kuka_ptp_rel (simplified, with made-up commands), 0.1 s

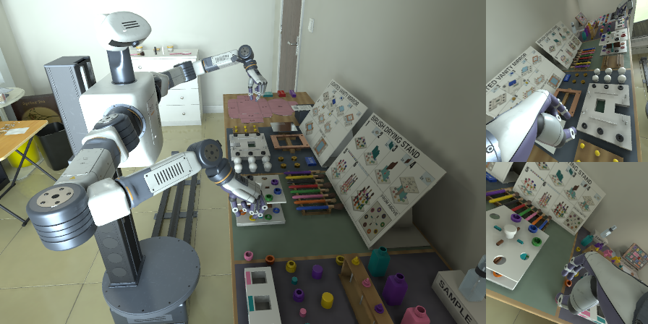R joints 105 94 -103 136 -118 67 -127, 425 -360 126, 0 0 -100, 100 -9 0, 33, tips 15 23 124, 24 71 126, 7 71 125, -10 40 66, -22 39 59. L joints 78 73 -62 82 115 -82 -33, 526 407 201, -15 -14 -98, -67 74 0, 8, tips 15 -30 125, 16 -63 125, 6 -44 75, -10 -40 66, -22 -39 59. Torso joints 577. Base. Camera 370 -1021 680, 6 86 -51, 100 -7 -1

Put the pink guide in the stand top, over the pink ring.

R: PTP_REL {A1 -1.48, A2 1.77, A3 -0.89, A4 -2.25, A5 1.58, A6 -4.45, A7 -6.50}
L: PTP_REL {A1 0.00, A2 0.05, A3 0.01, A4 0.07, A5 0.01, A6 0.01, A7 0.02}
L: GRIP(8.7)
